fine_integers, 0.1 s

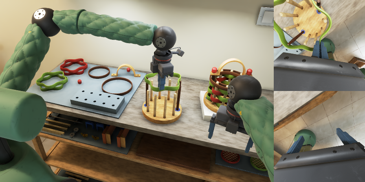R 524 -486 138, 0 0 -100, 0 -100 0, 110. L 631 -175 195, 0 0 -100, -66 -75 0, 3. Camera -93 -517 718, 70 44 -57, 53 -85 -1
52443,-48598,13802,31414,-5,-42,11000,63113,-17503,19533,-29375,11008,3,325

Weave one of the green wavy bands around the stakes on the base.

52419,-48592,13818,31420,-4,-46,11000,63200,-17578,17872,-29377,11007,-17,0
